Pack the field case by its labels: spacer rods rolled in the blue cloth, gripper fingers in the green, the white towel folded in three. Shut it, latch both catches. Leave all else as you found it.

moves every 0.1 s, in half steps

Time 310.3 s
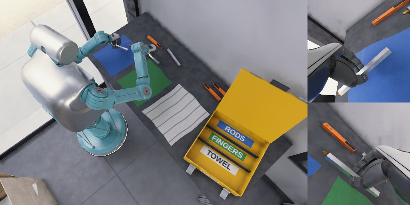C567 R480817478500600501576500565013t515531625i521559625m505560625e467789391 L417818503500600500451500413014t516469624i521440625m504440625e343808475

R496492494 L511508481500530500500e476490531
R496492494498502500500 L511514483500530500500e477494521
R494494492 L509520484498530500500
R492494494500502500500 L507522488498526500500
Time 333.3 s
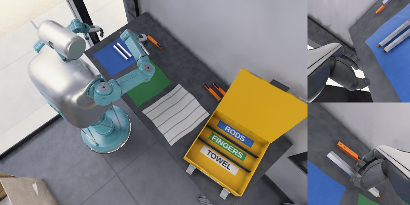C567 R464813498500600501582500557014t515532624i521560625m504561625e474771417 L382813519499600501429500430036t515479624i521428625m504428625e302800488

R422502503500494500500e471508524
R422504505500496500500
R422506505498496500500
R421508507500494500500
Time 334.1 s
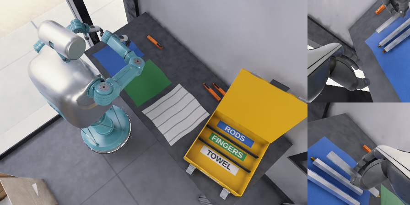C567 R429817500500600500578500563014t515532624i521560625m504561625e458773429 L382813519499600501429500430036t515479624i521428625m504428625e302800489

R464520502500498500500e481490515
R476516501e487494509
R490508501
R496502500
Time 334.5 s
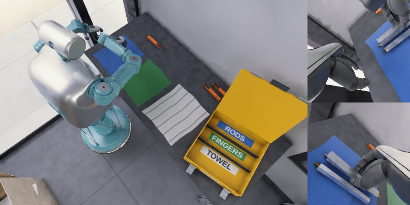C567 R424820501500600500577500564014t515532624i521560625m504561625e455771431 L382813519499600501429500430036t515479624i521428625m504428625e302800489

hold
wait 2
R500502500
R500506500500498500500t503514496i500489496
R500508500
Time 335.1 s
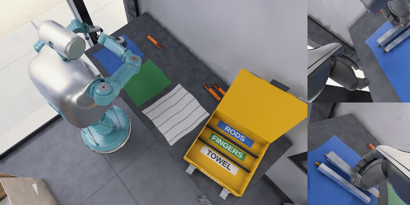C567 R423821501500600500577500564014t515532624i521560625m504561625e455772431 L382813519499600501429500430036t515479624i521428625m504428625e302800488

R500508500500498500500
R500508500
R502508498500498500500
R502506498
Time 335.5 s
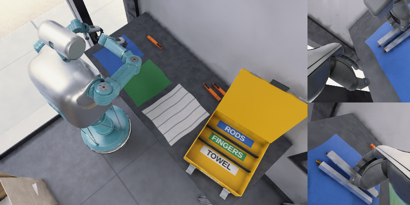C567 R424823501500600500576500565013t516532624i521560625m504560625e455773430 L382813519499600501429500430036t515479624i521428625m504428625e302800488

R500506500500498500500
R500508500
R500508500500498500500
hold
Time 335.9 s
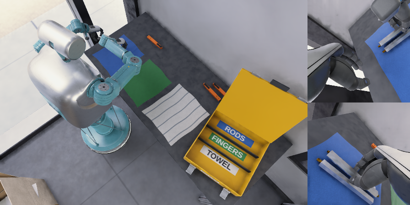C567 R424825501500600500575500566013t516532624i521560625m504560625e455773430 L382813519499600501429500430036t515479624i521428625m504428625e302800488

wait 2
R500500498t500507498i499495498m500498499
Rt500501500i500499500m500499500
R500498498t500499500i500501500m500501500
R500498500t500498500i500502500m500502500
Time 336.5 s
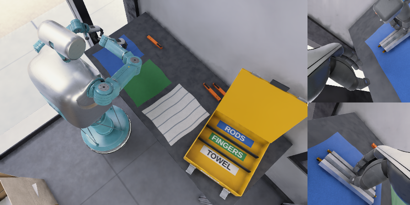C567 R424825500500600500575500566013t516532624i521560625m504560625e456774430 L382813519499600501429500430036t515479624i521428625m504428625e302800488

Rt500493500i500508500m500507500
Rt500491500i500511500m500510500
hold
hold
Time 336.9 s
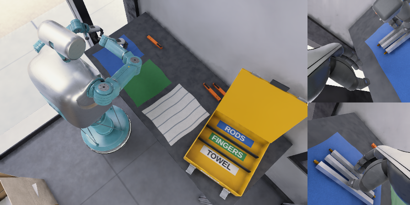C567 R424825500500600500575500566031t516524624i521570625m504569625e455774430 L382813519499600501429500430036t515479624i521428625m504428625e302800488

hold
hold
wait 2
R504488498498500498500t500497500i500503500m500504500 L512498507500502500500t500502500i500498500m500498500
R510478497 L523498513500504500500
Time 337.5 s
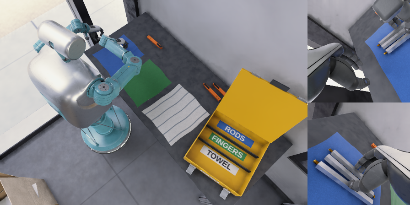C567 R424824500500600500575500566035t516522624i521572625m504571625e456773430 L383813519499600501429500430037t515479624i521428625m504427625e303800489

R518470495 L537498518498508500500
R528470494 L549500523498510498500
R537478490500498500500 L555502523500508498500
R543490488e539488480 L555506519500508500500
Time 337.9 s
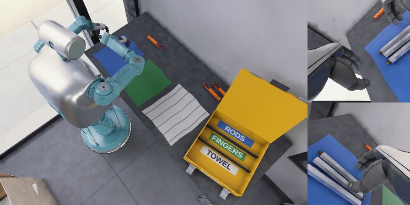C567 R429818499501600500575500566040t515520624i521574625m504575625e461771428 L391813523500600500425500434040t515481624i521426625m504426625e312800493

R545496489500496500500 L555510517500510500500
R547498489500496500500 L555512517500510498500
R549500489500496500500 L555512517502508498500
R549502489500496500500 L555510517502508500500
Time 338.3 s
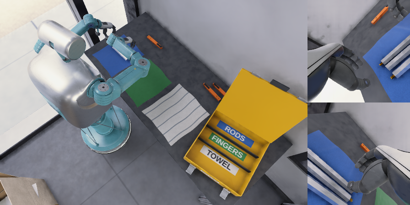C567 R438818496501600500573500569040t515520624i521574625m504575625e469769423 L403815527500600500421500439040t515481624i521426625m504426625e323800496

R547502489500496500500 L555510517500508500500
R547502489500496500500 L555512515500508498500
R543508490500496500500 L551516515500508498500
R539516492 L545522513500506500500
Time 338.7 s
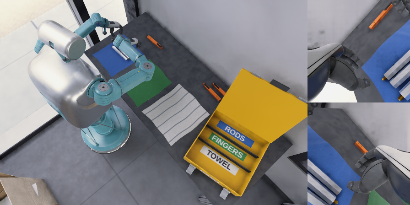C567 R450818494501600500570500571040t515520624i521574625m504575625e475769416 L416818531500600500417500445040t515481624i521426625m504426625e333799498

R528524496500498500500e513500485 L538528508500504500500
R516528499 L528532504
R508526500 L516528501
R504520500 L510520501
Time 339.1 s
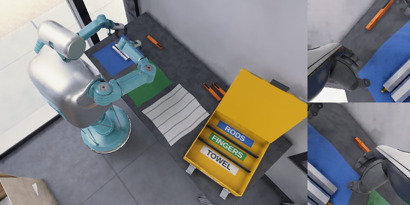C567 R454824493501600500570500572040t515520624i521574625m504575625e477770414 L423824532499600499416499446040t515481624i521426625m504426625e338799497

R504512500 L504510500
R502504500
hold
L500500500
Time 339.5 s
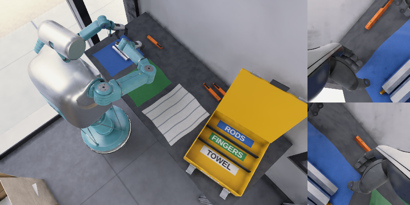C567 R454825493501600500570500572040t515520624i521574625m504575625e477771413 L423826532500600500416500446040t515481624i521426625m504426625e338799496

L500502500
R498506500 L500506500
R498510500 L500510500
R498512500 L500512500502502500500
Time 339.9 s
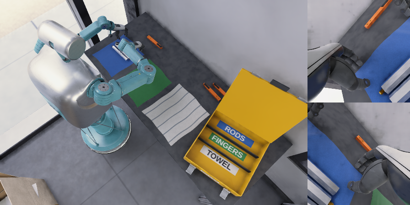C567 R454827493501600500570499572040t515520624i521574625m504575625e476772413 L423827532500600500416500446040t515481624i521426625m504426625e338800496

R498512500500500502500 L498512498
R498514500 L498512498
R500512500 L500510500500500498500
R500508500 L500506500
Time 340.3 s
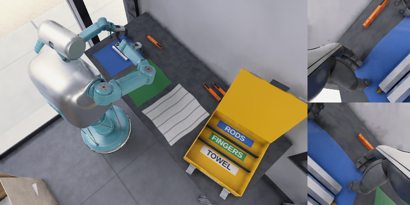C567 R454829493500600500570500572040t515520624i521574625m504575625e476773413 L423829532500600501415501447040t515481624i521426625m504426625e337801495

hold
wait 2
L500502500
R500504498 L500504500
R500506498 L500506500
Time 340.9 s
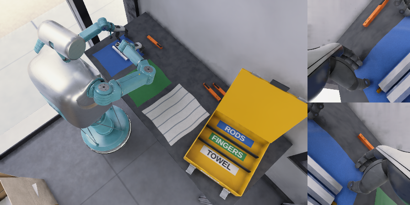C567 R454829493500600500570500572040t515520624i521574625m504575625e476773413 L423830532500600501415501447040t515481624i521426625m504426625e337801495

R500506500 L500506500
R500506500 L500506500
R500508500
Rm500500501
hold
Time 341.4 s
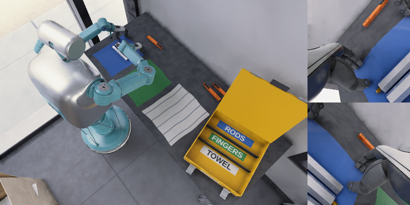C567 R454830493500600500570500572040t515519624i521574625m504574625e476774413 L423830532501600501415501447040t515481624i521426625m504426625e337801495

Rt500500501i500500501
Li500499500
Lm501499500
Rt500505500i500495500m500495500 L498508500t500495500i500505500m500505500
R498506498t500506500i500493500 L496506498i500505500
R496506496m500495500 L494506498t500495500i500505500m500505500
R496506494t500506500i500493500m500495500 L494506498t500495500i500505500m500505500
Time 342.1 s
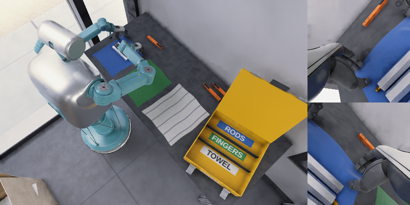C567 R453830493500600500570500572031t515523625i521568626m504569625e476774413 L422830532501600501415501447032t515478624i521430625m504430625e336801495

R496506494t500506500i500493500m500495500 L494506498t500495500i500505500m500505500
R496506494t500506500i500493500m500495500 L494506498t500495500i500505500m500505500
R496506494t500506500i500493500m500495500 L494506498t500495500i500505500m500505500
Rt500506499i500493499m500495500 L494506498t500495500i500505500m500505500
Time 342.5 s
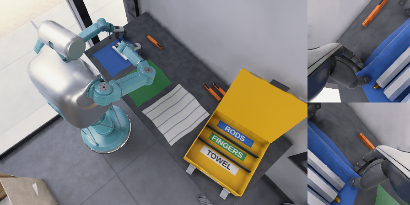C567 R452830492500600500570500572018t515529625i521561626m504563625e476774413 L421830531501600501415501447022t515473625i521436625m504436625e335801494

R498508496t500506499i500493499m500495500 L494506498t500495500i500505500m500505500
R496508494t500506500i500493500m500495500 L494506498t500495500i500506500m500505500
R496506494m500495500 L494506498t500495500i500506500m500505500
R496506494t500504500i500494499m500495500 L494506498t500494500i500506500m500505500
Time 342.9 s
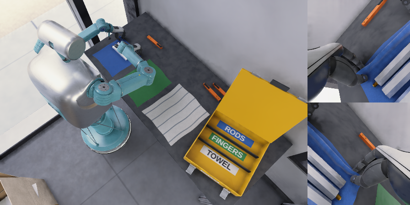C567 R452830491500600501570500572006t515535625i522554626m504558625e476774412 L420830530501600501415501447012t515469625i521441626m504442625e334802494

R496508494t500506500i500493498m500495500 L494506498t500494500i500506500m500505500
R496508494t500506500m500495500 L494506498t501494500i500507500m500505500
Rt500505500m500495500 L494506500t501493500i500507499m500506500
R498508496t500501499i499498499m500494499 Lt500493499i500507498m500506499
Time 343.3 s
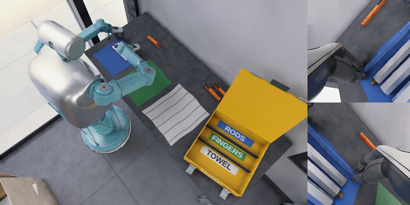C567 R451830490500600501570500572000t515539625i523552626m504552626e476775412 L419830529501600501415501447000t515462625i522449626m504449626e333802494

Rt500504499i498496499m500499499 Lt500492499
Rt501515495i498489496m500496497 Lt501490497i499507497
R500506498t503526490i497482493m500493496 Lt502479492i497515494m501506497
Rt504532484i497477489m501490494 Lt503469486i496522490m501510495
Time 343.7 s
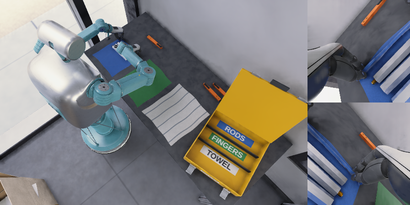C567 R451830490500600500570500572000t515540625i523551626m504550625e476775412 L419830529501600501415501447000t515461625i522449626m504451626e333802494

Rt504532484 Lt504467484i496524488m501510494
Rm501492496
hold
R502506498i496477489
hold
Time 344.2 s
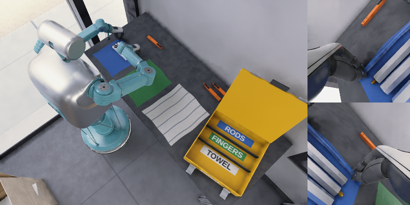C567 R450830490500600500570500572000t515541625i522551626m505549624e476775412 L419830529501600501415501447000t516460625i522450626m506451626e333802494

hold
R502502498 L500502500
R500498498 L498498500
R500490498 L498492500
R498484498 L498484500500498502500
R498482496 L496480500
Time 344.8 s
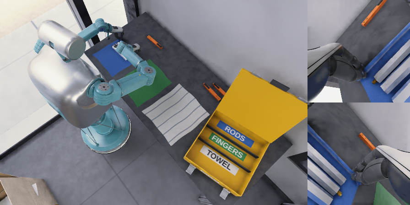C567 R450828490500600500570500572000t515541625i522551626m505549624e476774412 L419828529500600500415500447000t516460625i523450626m506451626e333802494

R496482496 L496482498
R494482496500498500500 L492484496498500500500
R492484494 L492484496
R494484494 L492484496i496522489
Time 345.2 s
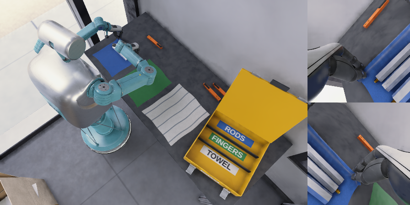C567 R449824489500600500569500572000t515541625i522551626m505549624e477773412 L418824528500600500416500446000t516460625i523450626m506451626e332801495

R494488494 L492486496
R494490494 L494490496
R496494496 L494494496
hold
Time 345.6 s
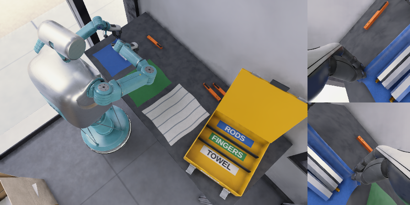C567 R448822488500600500569500572000t515541625i522551626m505549624e477772412 L416822527500600500416500446000t515460625i522450626m506451625e331801496

hold
hold
R500500498 L500500502
hold
hold
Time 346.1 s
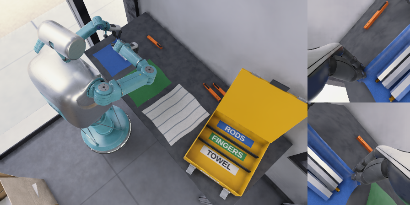C567 R448822487500600500569500572000t515541625i522551626m505549624e477772412 L416822527500600500416500446000t515460625i522450626m506451626e331801496

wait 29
R498498498 L496498498
R494496496 L492496494
R488494491 L488494491
R485492489 L487492489
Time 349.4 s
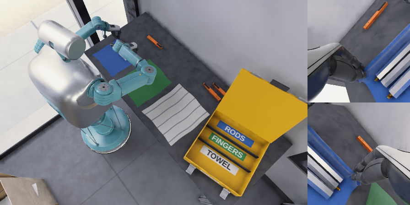C567 R446821487500600500569500572000t515541625i522551626m505549624e477772412 L415821526500600500416500446000t515460625i522450626m506451626e330801495

R483492489 L487492487
R483492487 L487492487
R483494487500502500500e498494506 L485494485500502500500
R483494487 L485496485
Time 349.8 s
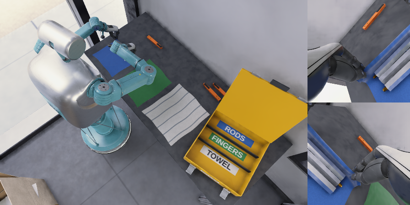C567 R443820484500600500569500572000t515541625i522551626m505549624e477772413 L412820523500600500416500446000t515460625i522450626m506451626e327801495

R483496487 L485498487
R483498487 L485500485
R483500487 L483500485
R483500487 L483498487
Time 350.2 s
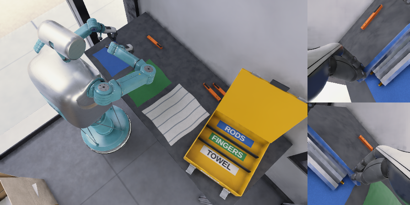C567 R439819481500600500570500572000t515541625i522551626m505549624e476773413 L408819520500600500415500447000t515460625i522450626m506451626e324802494

R485500487 L485500489
R489500489498500500500 L489500489
R490500491 L490500491
R492500494 L492500494
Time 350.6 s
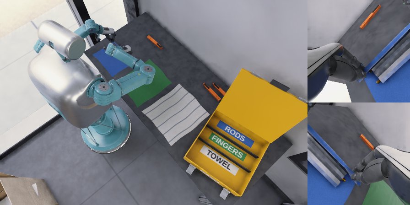C567 R436819479500600499570500572000t515541625i522551626m505549624e475773414 L405819518500600500415500447000t515460625i522450626m506451626e321802493

hold
hold
hold
R496502498 L496502498
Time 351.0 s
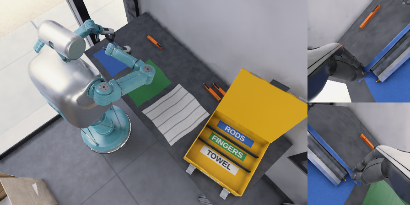C567 R436819478500600499570500572000t515541625i522551626m505549624e475774414 L405819517500600500415500447000t515460625i522450626m506451626e320802493

R492502496 L492502494
R488504491 L489504489
R485506487502500500500 L485506487
R483506487 L483506487
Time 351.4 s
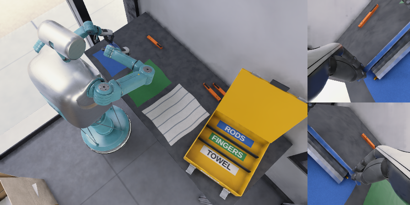C567 R433820477500600500570500572000t515541625i522551626m505549624e474775414 L403820515500600500415500447000t515460625i522450626m506451626e318803491

R483506487 L485506487
R485508487 L485508487
R485510487500498500500 L485510487502498500500
R485510487 L485510487
